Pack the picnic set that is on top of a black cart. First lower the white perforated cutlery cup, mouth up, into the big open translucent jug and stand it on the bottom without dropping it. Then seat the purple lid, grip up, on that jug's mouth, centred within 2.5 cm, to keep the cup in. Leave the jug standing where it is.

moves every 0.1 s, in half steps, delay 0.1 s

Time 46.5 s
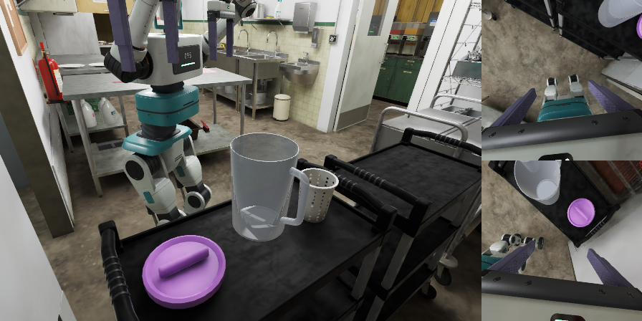C528 R457520391500600500462500407128e447467464 L486527505500600500463500407128e507480575

hold
R514506503501498498500
R538514507499496497500
R566524512499492496500
R589532518498488493500
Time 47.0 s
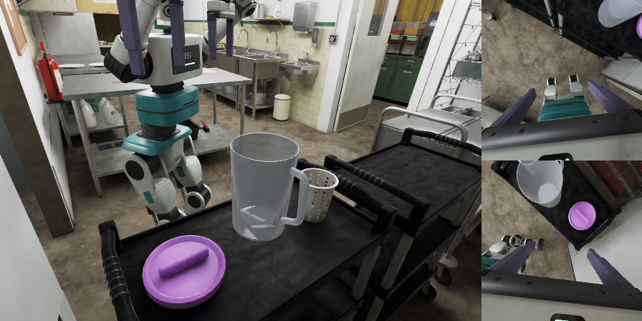C528 R463522392502600500464500407128e449468464 L486527505500600500463500407128e507480575

R601536520499488491500e526518511
R605536519499488491500e525518507
R605536519499486489500e527520503
R605538521499486489500e529524502
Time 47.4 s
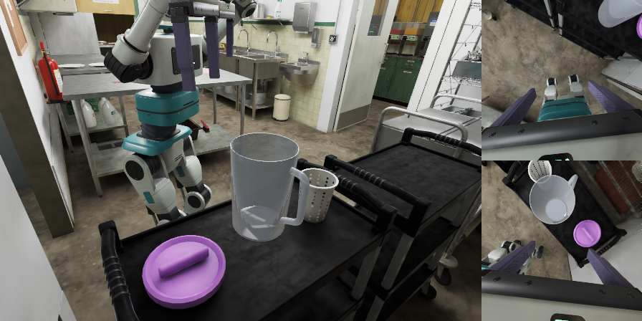C528 R488531396508600500475502403128e456474467 L486527505500600500463500407128e507480575

R605538521499488489500e528526499
R604536519499488491500e527528495
R604536519499486491500e527530490
R604538519499486489500
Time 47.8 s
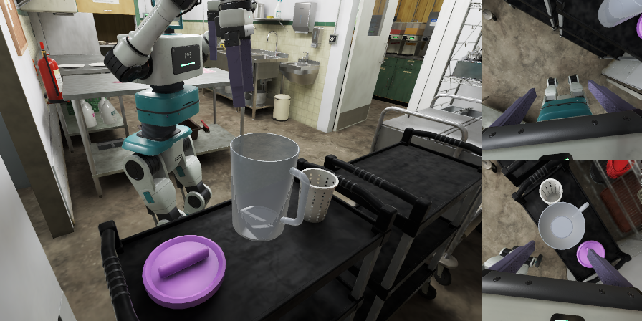C528 R508538400514599500484502401128e461478466 L486527505500600500463500407128e507480575

R605538521499488489500
R605538521499488489500
R601540520499486489500
R598546517498486489500
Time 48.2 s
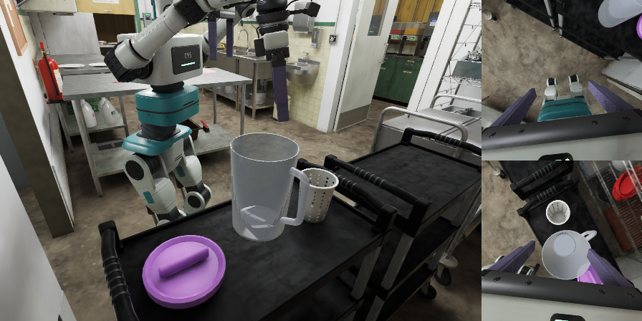C528 R534548406521598502495503400128e469490460 L486527505500600500463500407128e507480575

R592558515498486489500
R584570514499486489500e526568475
R572582512499486489500e524570485
R558594509498486489500e523560495
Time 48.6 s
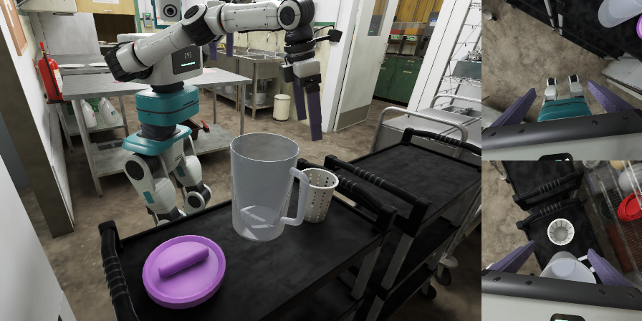C528 R552563409528596503506502400128e475505455 L486527505500600500463500407128e507480575

R540598505499488489500
R526598505499488489500
R515584501499490491500
R506560500499494496500
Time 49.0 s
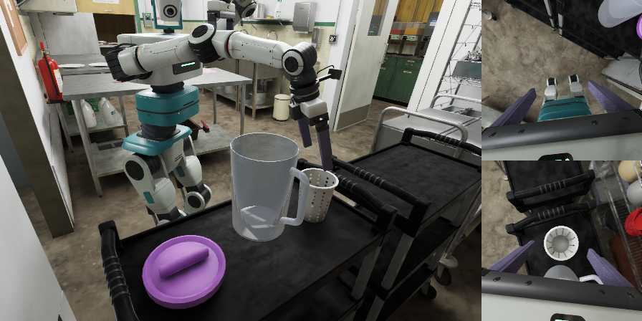C528 R558582411533594506515501401128e478513455 L486527505500600500463500407128e507480575

R501532498499498497500
R500512500
hold
hold
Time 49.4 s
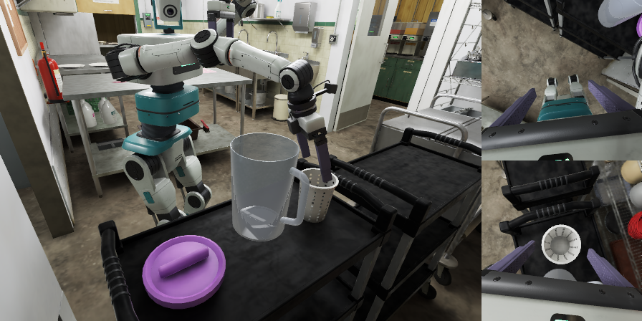C528 R559588411535593506516500401128e479515456 L486527505500600500463500407128e507480575

R501502498500500500491
R504516499500498500500
R509532503e505532491
R513542505499498502500e505542487
R516548503499496502500e497544478
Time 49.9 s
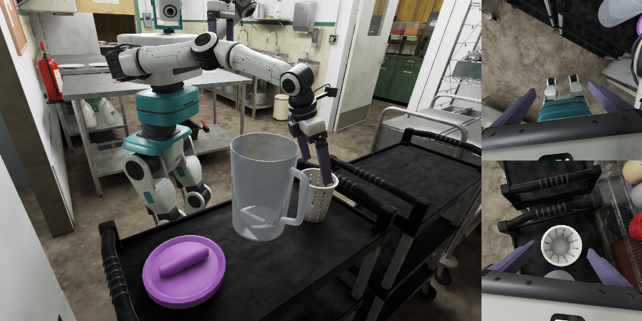C528 R560593411534594506517500402119e479521454 L486528505500600500463500407128e507480575

R516542503e496540475
R512534502e496538480
R508518503
R502506501
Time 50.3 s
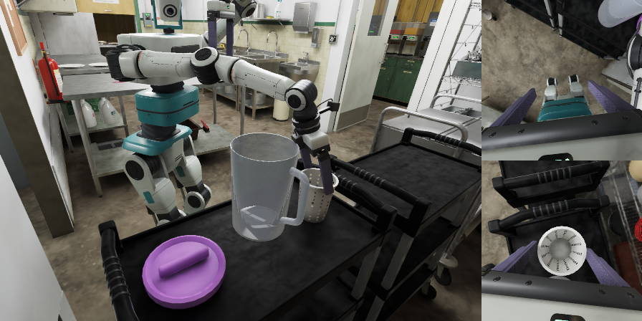C528 R563601412534594506519500402119e479529450 L486527505500600500463500407128e507480575

hold
hold
R500500500500498500497
R500500500
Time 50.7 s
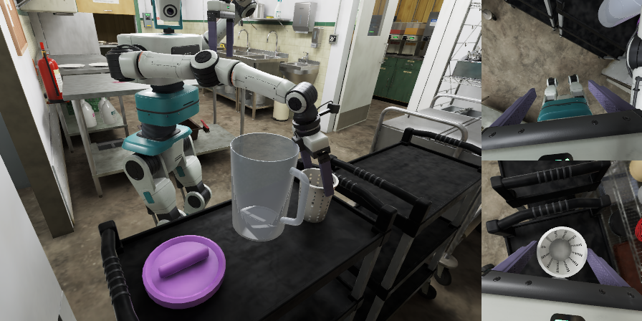C528 R563601412534594506519500402119e479529449 L486527505500600500463500407128e507480575

hold
hold
R500500500500500500497
hold
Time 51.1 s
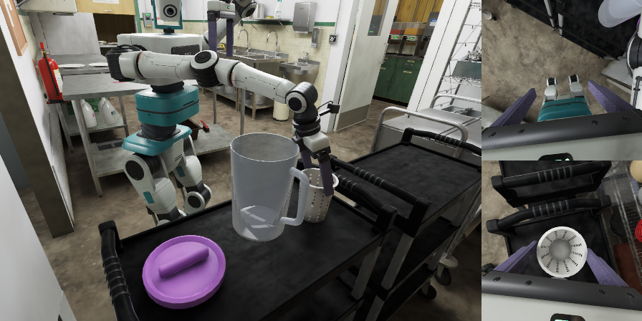C528 R563601412534594507520500402116e479529449 L486527505500600500463500407128e507480575

R500500500500500500497
hold
R500500500500500500497
hold
R500496500
R499478504
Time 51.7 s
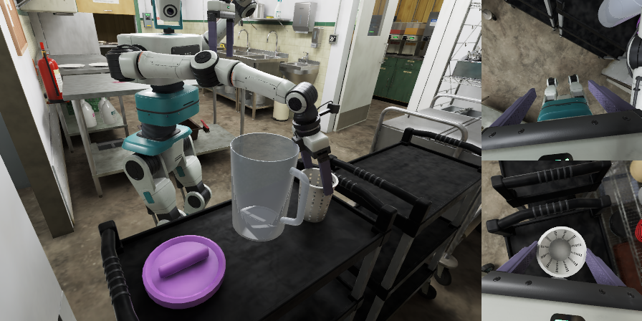C528 R563601412534594507520500402109e479529449 L486527505500600500463500407128e507480575

R498452506501500498500
R499422510
R495402515501502498500
R495394515
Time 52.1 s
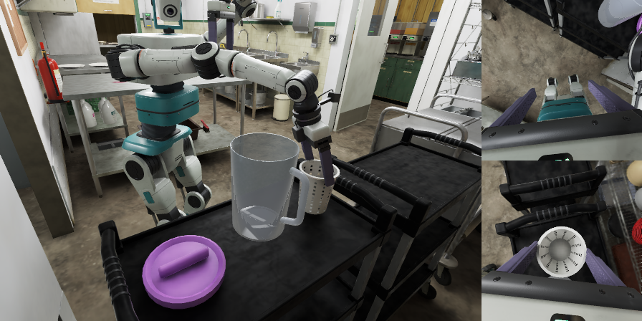C528 R563591413535593507520500402109e479522453 L486527505500600500463500407128e507480575

R496394518501500498500
R497396520
R497396520501500498500
R493396519501500498500
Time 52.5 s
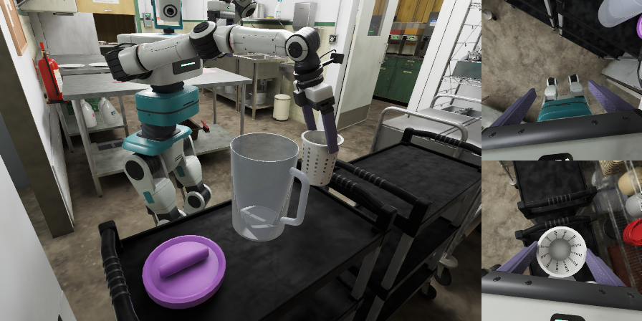C528 R562565417536593507519500402109e477507458 L486527505500600500463500407128e507480575

R487396514501500498500
R477398507501500498500
R464402500
R444414489
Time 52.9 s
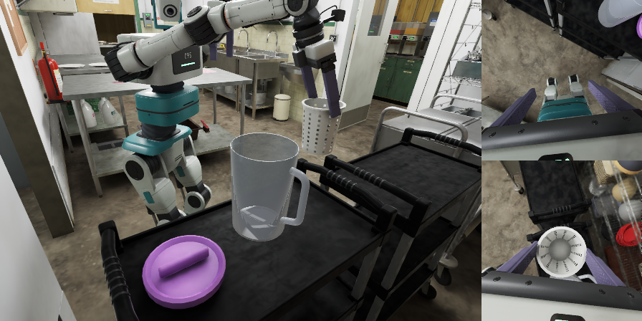C528 R559545420538592507519500402109e474500458 L486527505500600500463500407128e507480575

R429430478e469440521
R416452467499500502500
R409472458
R407488451499500504500
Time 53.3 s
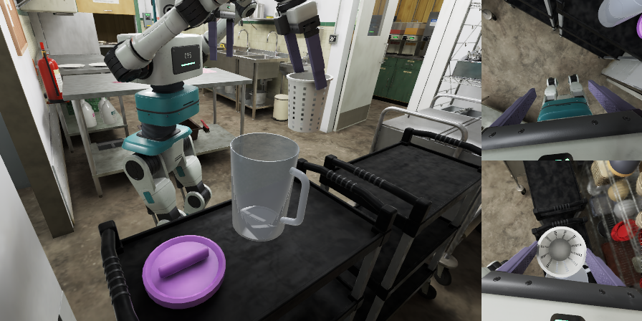C528 R544530415538592507519500402109e468487462 L486527505500600500463500407128e507480575

R408500449
R410508448500500506500
R415512452
R436512463499498504500
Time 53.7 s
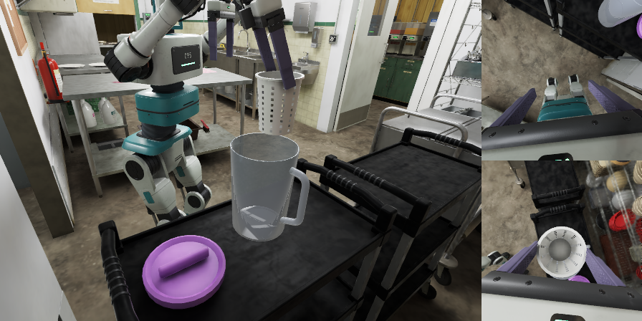C528 R522529403535593507519500402109e463480463 L486527505500600500463500407128e507480575

R459508477
R482502490
R495500496
hold
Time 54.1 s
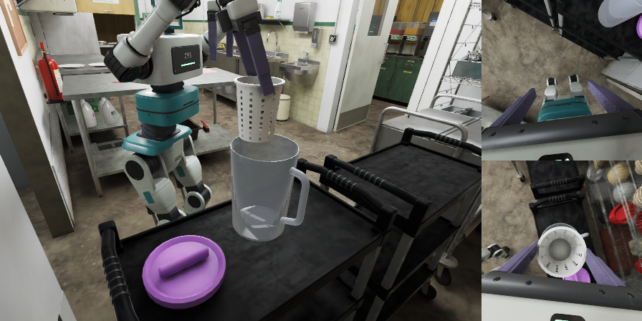C528 R514530399534594507520500402109e462480462 L486527505500600500463500407128e507480575

hold
R504522501
R508548503
R512572502e516516510
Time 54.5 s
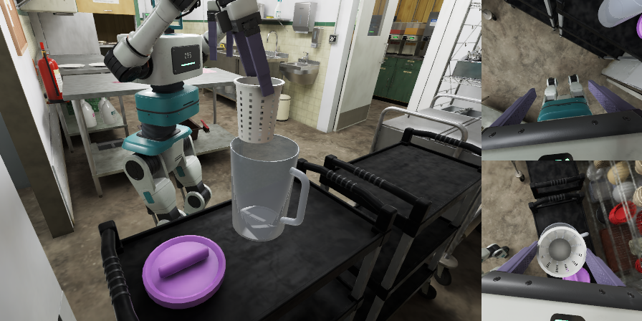C528 R514532399534594507520500402109e462480463 L486527505500600500463500407128e507480575

R515588501e519520507
R515594501
R514592503
R513588505
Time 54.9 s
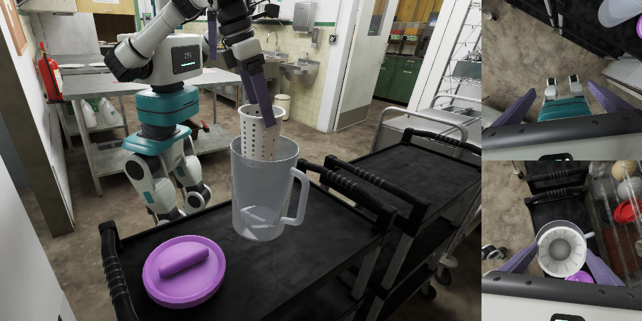C528 R517550399534594507520500402109e467485465 L486527505500600500463500407128e507480575

R512584502
R512580502
R514574503
R512570502e513526492
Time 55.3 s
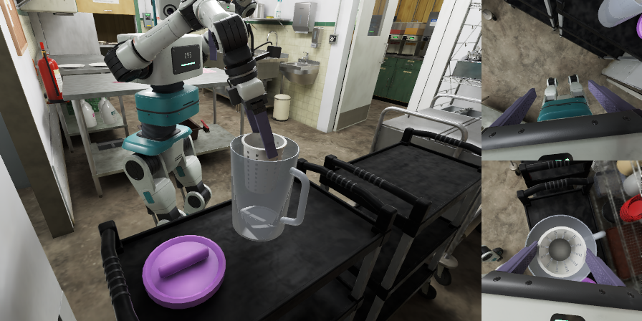C528 R520571400534594507520500402109e473494464 L486527505500600500463500407128e507480575

R512568502e511526491
R510568501e514530490
R512568502e513532492
R512564502e511530491
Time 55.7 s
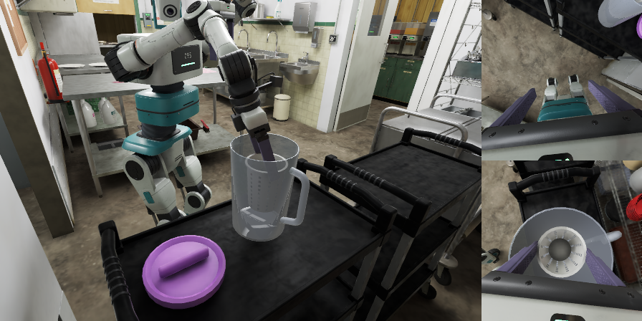C528 R523587400534594507520500402109e475500462 L486527505500600500463500407128e507480575

R509556503
R506540502
R504528501
R504520501
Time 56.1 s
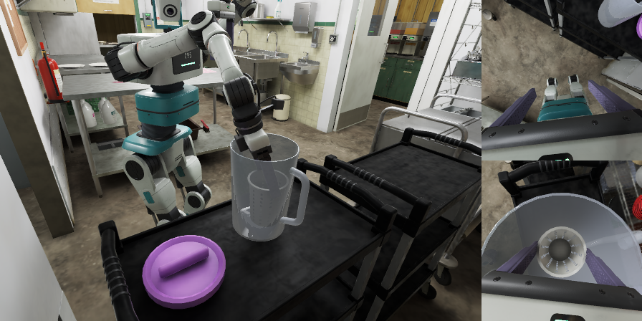C528 R525598401534594507520500402109e477505461 L486527505500600500463500407128e507480575

R503516499
hold
R500506500
hold
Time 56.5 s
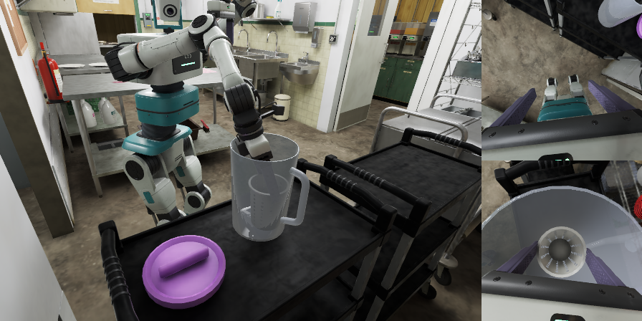C528 R525600401534594507520500402109e477506460 L486527505500600500463500407128e507480575

hold
R500500500
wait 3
R500502500500500500506
hold
hold
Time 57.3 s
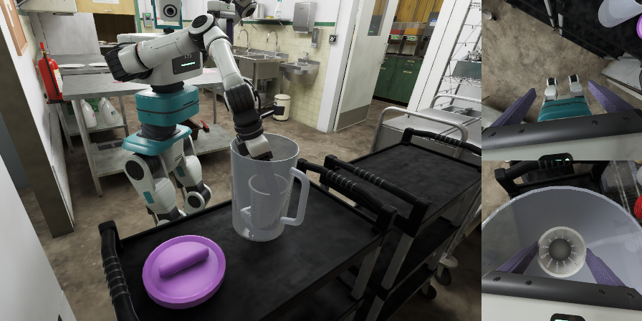C528 R525600401534594507520500402109e477506460 L486527505500600500463500407128e507480575

hold
R498492499
R494472498
R490448499
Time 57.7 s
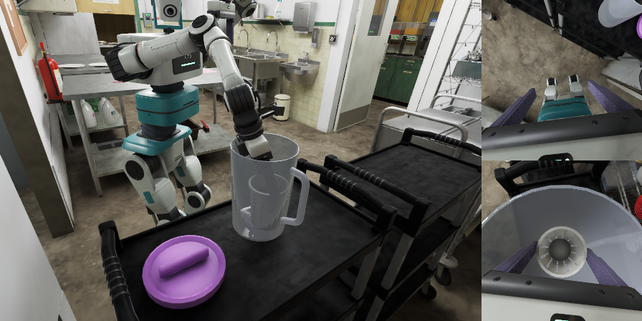C528 R525599401534594507520500402115e477505461 L486527505500600500463500407128e507480575

R488428498
R486416497
R484412497
R484412499
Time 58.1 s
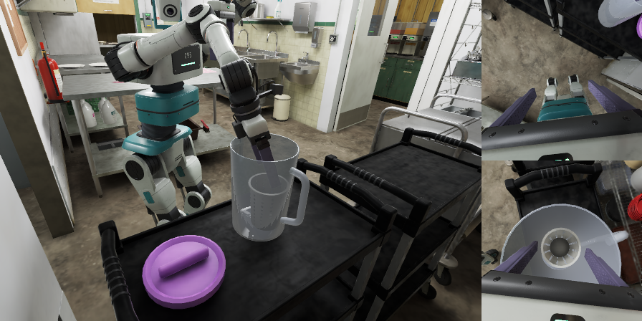C528 R522583400534594506520499402115e474497464 L486527505500600500463500407128e507480575

R486412497
R486410493
R481406487501498503500e474462489
R471418473500496506500e473468474
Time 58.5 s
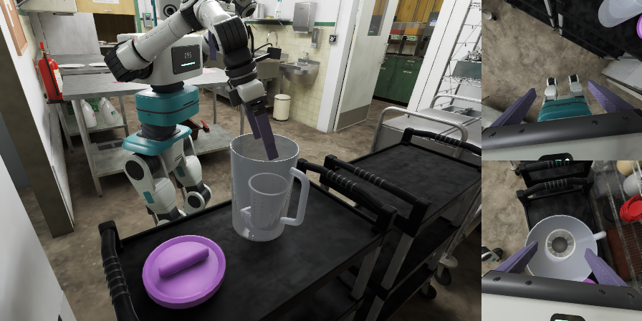C528 R519565399534594506520499402115e471491465 L486527505500600500463500407128e507480575

R449454446497492508500
R430492427497488509500
R424516421496486511500
R423528423494486513500
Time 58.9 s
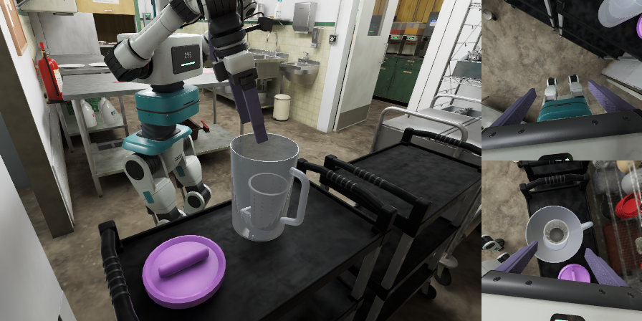C528 R506555387527596507527499404115e465488452 L486527505500600500463500407128e507479575

R425536423494486513500
R430544427494484511500
R433558430494484513500
R437568436494486513500
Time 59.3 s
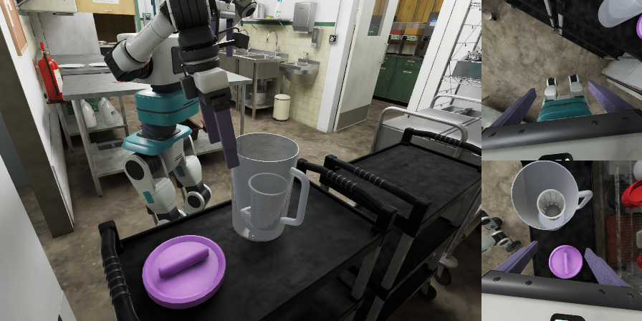C528 R492562372519598506537499407115e462492441 L486527505500600500463500407128e507479575

R445578445494486513500e490540450
R453588452494486513500
R461596459494488511500
R469600466494488511500
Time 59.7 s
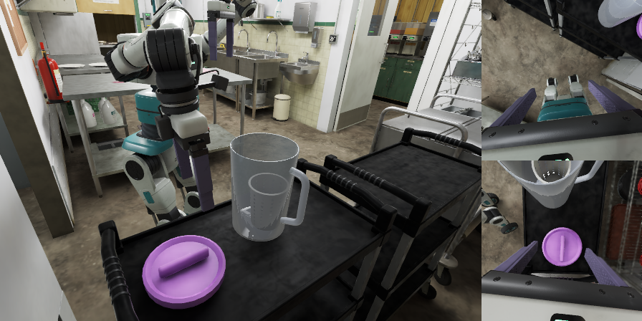C528 R479581359508600503548499412115e460505429 L486527505500600500463500407128e507480575

R475600474495488509500
R481590481496490507500
R487566487496494505500
R494540494497496503500
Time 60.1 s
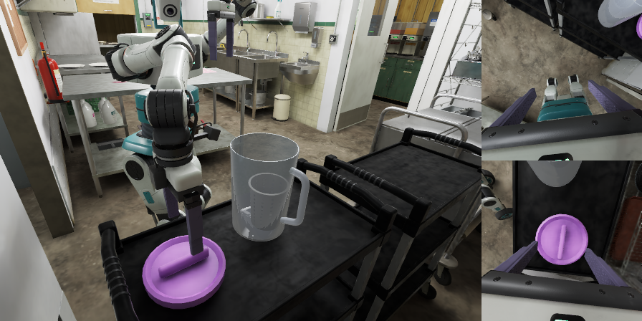C528 R474600354502600501555500416115e461515425 L486527505500600500463500407128e507480575

R498516499
hold
hold
hold
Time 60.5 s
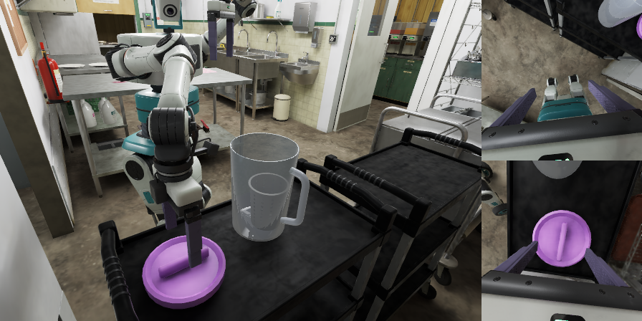C528 R473605353500600500556500417115e461518424 L486527505500600500463500407128e507480575

R500518500500500500460
R500536500500502500460
R500552500500502500460
R502556501
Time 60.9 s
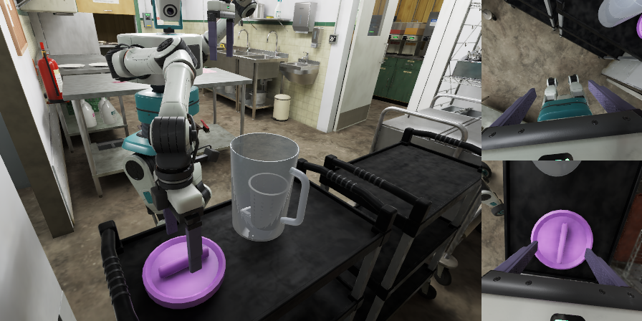C528 R473611353500600500556500417112e462520424 L486527505500600500463500407128e507480575

R500548500500500500460
R500534500500500500463
R500520500
hold
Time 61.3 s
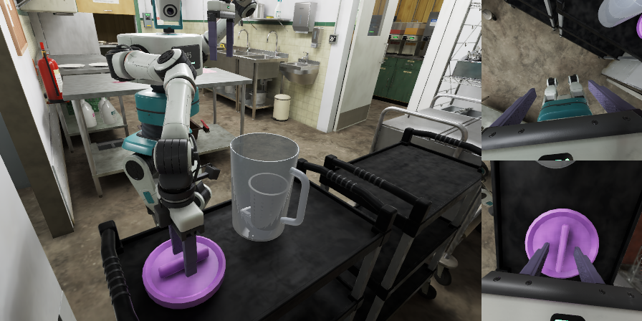C528 R473620353500600500556500417042e461527423 L486527505500600500463500407128e507480575

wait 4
R500500500500500500468
hold
hold
hold
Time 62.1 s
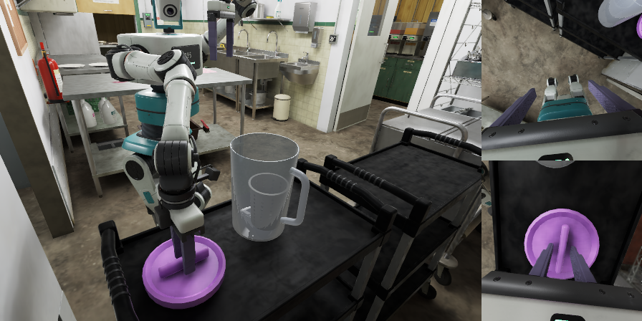C528 R473620353500600500555500417021e461527423 L486527505500600500463500407128e507480575

hold
hold
R500488500
R500468500
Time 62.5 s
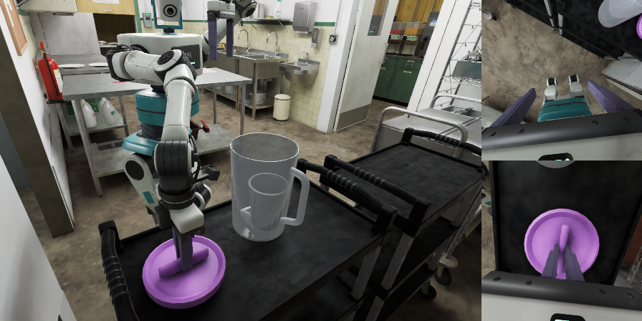C528 R473620353500600500555500417015e461527423 L486527505500600500463500407128e507480575

R501440504
R499416508
R501402511e502434520
R500398513e499434521
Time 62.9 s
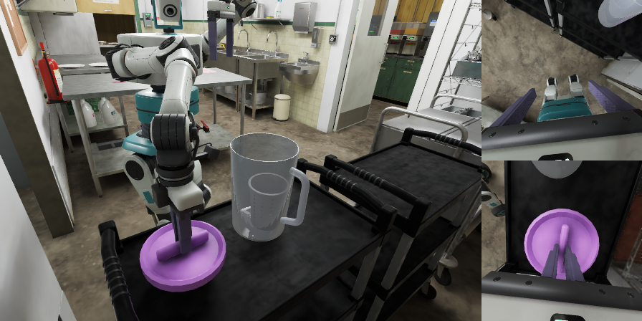C528 R473603354500600499555499417015e462515426 L486527505500600500463500407128e507480575

R499398515e499440523
R499398516e497446522
R502400518e494450523
R506402519e492452523
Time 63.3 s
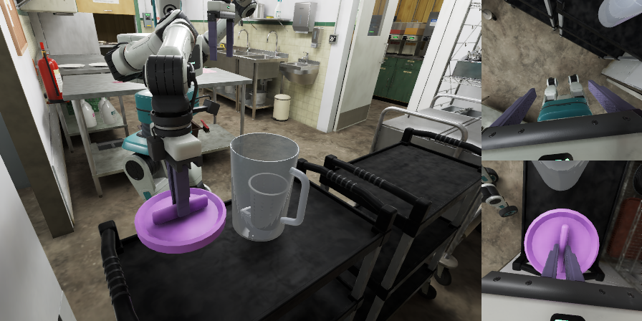C528 R473580358500600500555500417015e462502432 L486528505500600500463500407128e507480575

R513404524
R519406530
R531412538
R541424546
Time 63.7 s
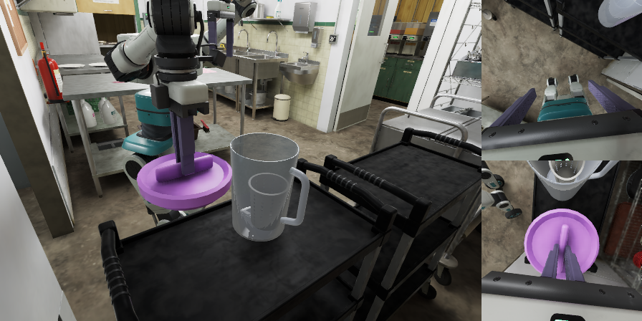C528 R476562363500600500555500417015e461495436 L486527505500600500463500407128e507480575

R553438554
R564452560
R571468563
R577482565
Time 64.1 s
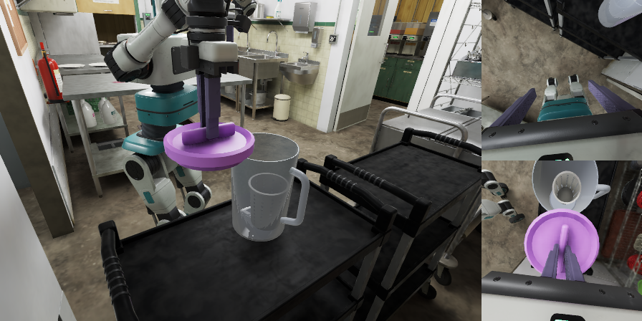C528 R489549375500600500555500417015e464491445 L486527505500600500463500407128e507480575

R579496565
R579506565e520508534
R578512563e518510527
R575512558
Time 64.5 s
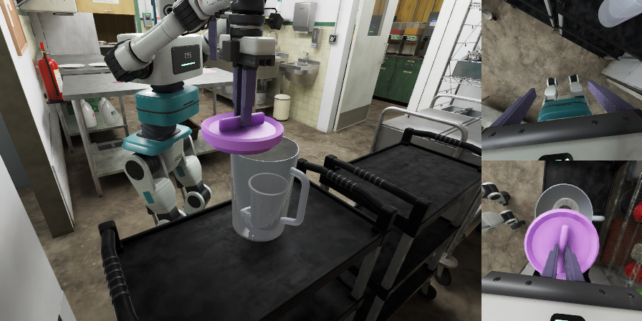C528 R506549390500600500555500417015e469492454 L486527505500600500463500407128e507480575

R561510549
R543508536
R523504519
R508500507
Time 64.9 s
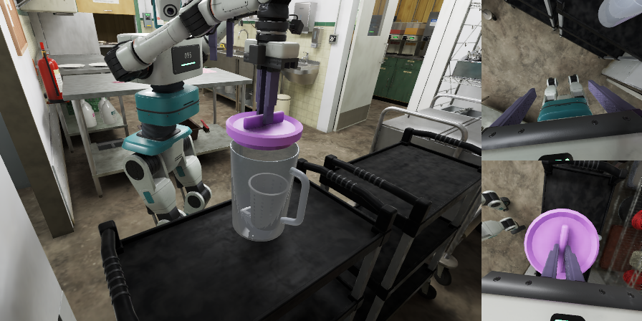C528 R518551399500600500556500417015e472495457 L486527505500600500463500407128e507479575

R502500501
hold
hold
R498514499
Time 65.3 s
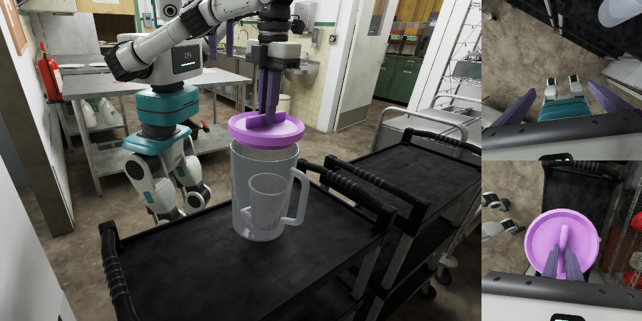C528 R519551400500600500555500417015e472496457 L486527505500600500463500407128e507480575

R498528499
R500534500
R500532500
R500528500
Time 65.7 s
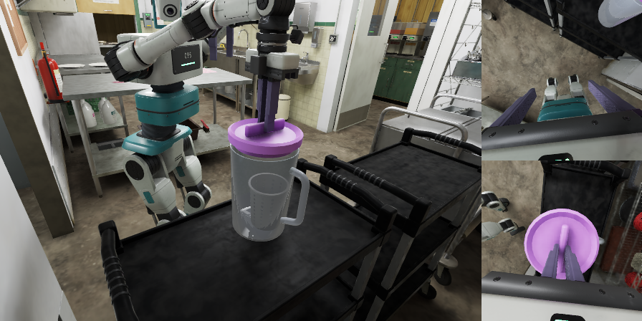C528 R518557400500600500555500417015e473497459 L486527505500600500463500407128e507480575

R500522500
R500518500
R500514500
R502510501
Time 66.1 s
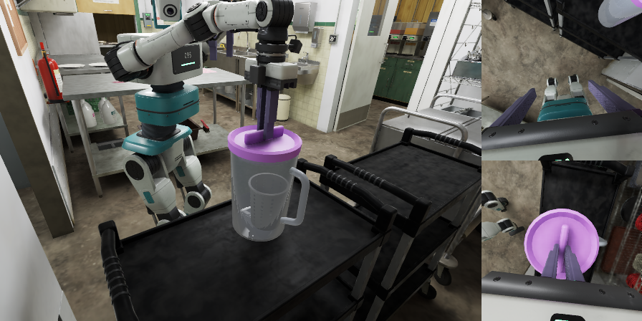C528 R518561400500600500555500417015e474499460 L486527505500600500463500407128e507479575

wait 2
R500510500500500500540
R500508500500500500540
R502506501500500500540
R502504501500500500540
R502502501500500500540
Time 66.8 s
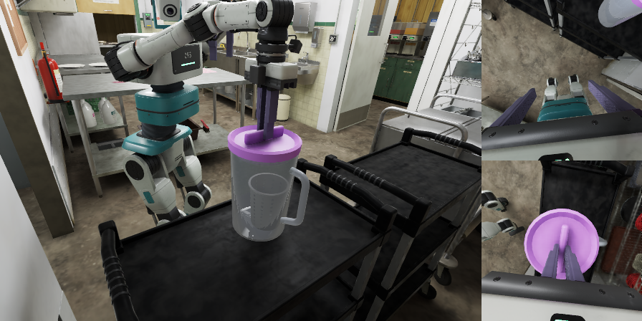C528 R518561400500600500555500417016e474499460 L486527505500600500463500407128e507480575

R500492500500500500540
R498478499500500500525
R499462497
R492438497
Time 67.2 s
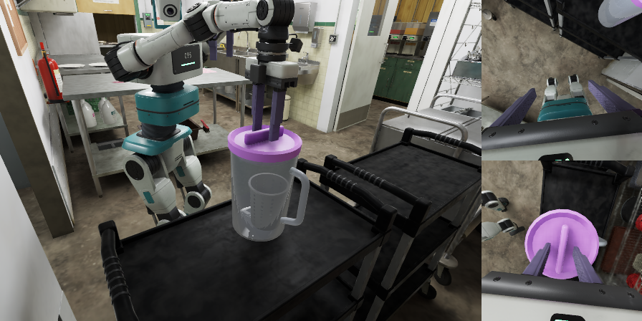C528 R518558400500600500555500417074e474498459 L486527505500600500463500407128e507480575

R482424498
R456432498
R432452494e478456526
R422470494
